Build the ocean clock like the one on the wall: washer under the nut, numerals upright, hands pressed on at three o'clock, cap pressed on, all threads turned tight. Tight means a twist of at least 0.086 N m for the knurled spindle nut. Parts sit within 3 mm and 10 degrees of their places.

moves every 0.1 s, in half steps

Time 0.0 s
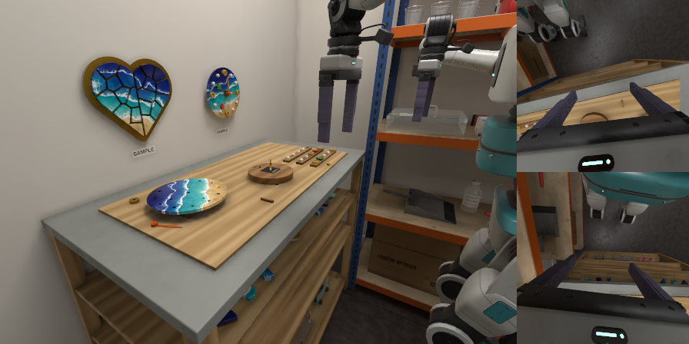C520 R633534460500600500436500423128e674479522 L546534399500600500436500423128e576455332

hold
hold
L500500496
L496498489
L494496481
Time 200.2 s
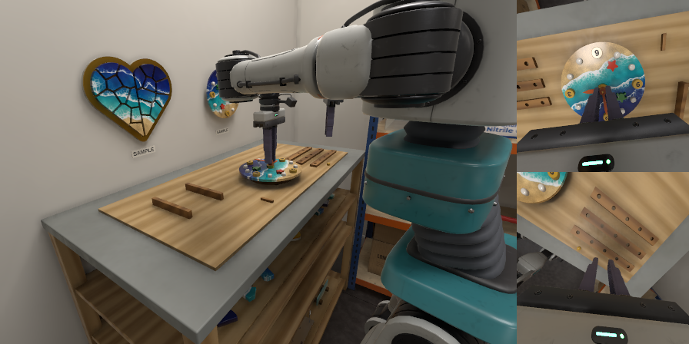C520 R571556505500600500513500599024e643493483 L508568457500600500444500417015e489500384

hold
L500518500
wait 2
L500512500
L500504500
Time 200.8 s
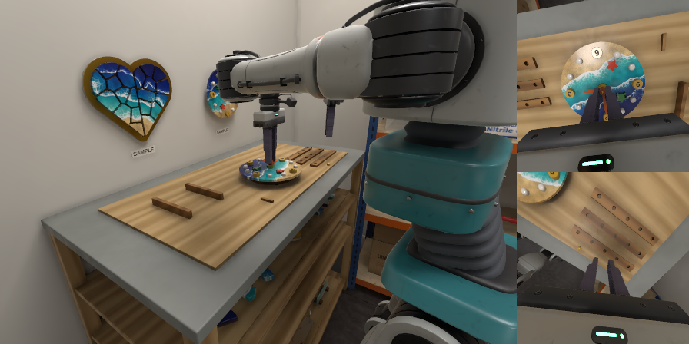C520 R571556505500600500513500599024e643493483 L508568457500600500444500417015e489500384

L500500500
L500496500
hold
hold
L500496500500500500510
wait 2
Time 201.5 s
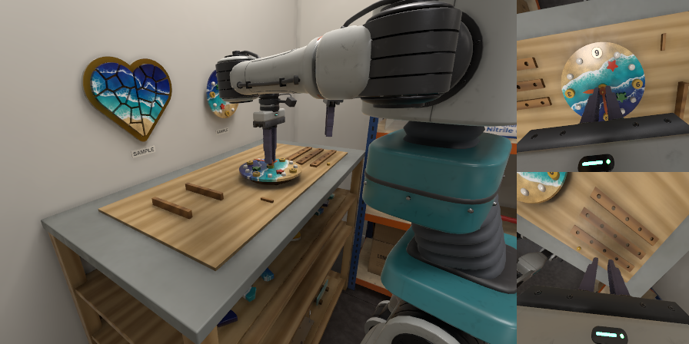C520 R571556505500600500513500599024e643493483 L508568457500600500444500417015e489500384

hold
hold
hold
R499508489 L500494500
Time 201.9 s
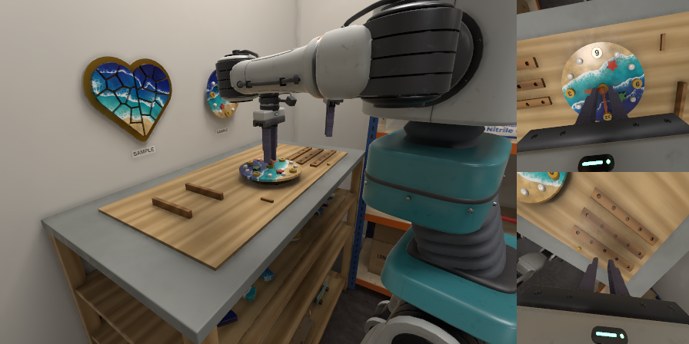C520 R571556505500600500513500599024e643493483 L508567457500600500444500417025e489499384

R495522471500502500500 L500478500e499484498
R492536452500504500500 L497460490e489472492
R490546437500506500500 L489446472
R490556432498508501500 L480454447
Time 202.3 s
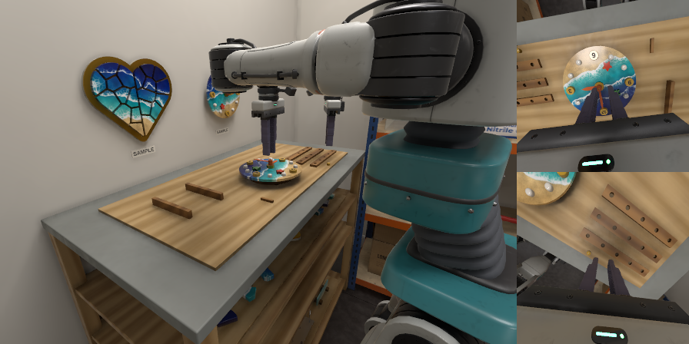C520 R569565494500600500516500599024e643495483 L507558453500600500444500417025e487495382

R489558435498506501500 L470470425
R493558451500504500500 L464486410
R494550473 L462492407
R497536490 L465492408e449494416
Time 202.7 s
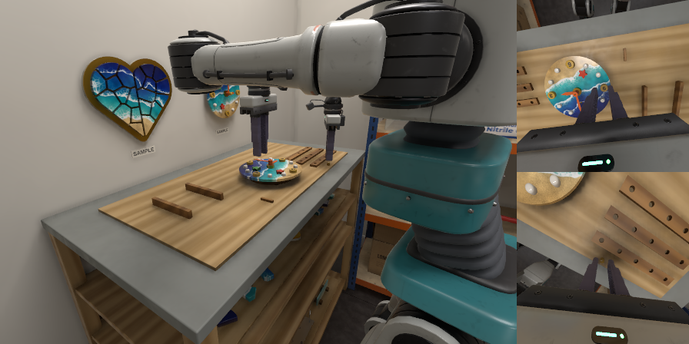C520 R568576485500600500519500598024e642499484 L499554434500600501444501417025e473494366

L465492408
R502504499 L463492409
L464492406
L465492408
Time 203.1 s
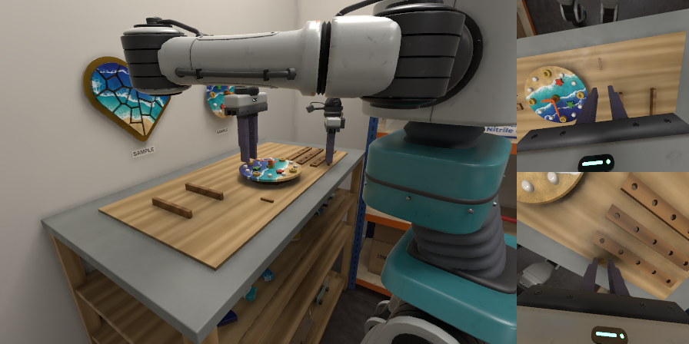C520 R568578485500600500519500598024e642500484 L491552414500600501444501417025e464493347

L465492408
L463494409e488496408
L464496410e494498407
L471510427e499502420
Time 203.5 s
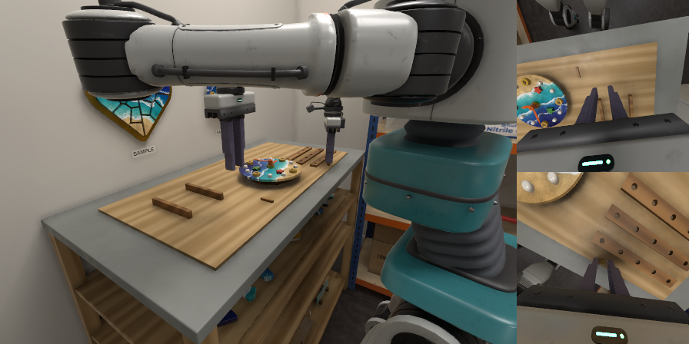C520 R568578485500600500519500598024e642500484 L483551397500600501444501417025e461493326

L483530457
L492532482
hold
L500504500
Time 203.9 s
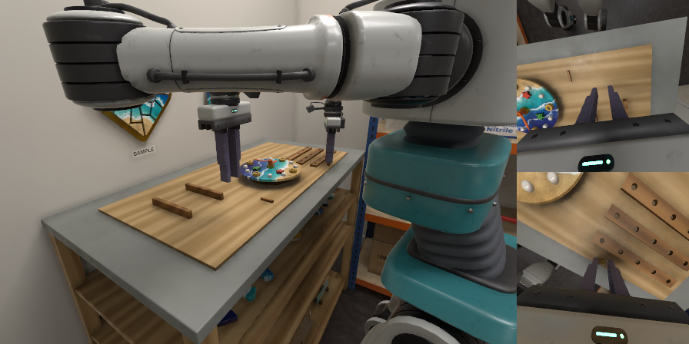C520 R568578485500600500519500598024e642500484 L481556391500600500444500417025e461495319

hold
hold
R500514500
R500524500498500501476
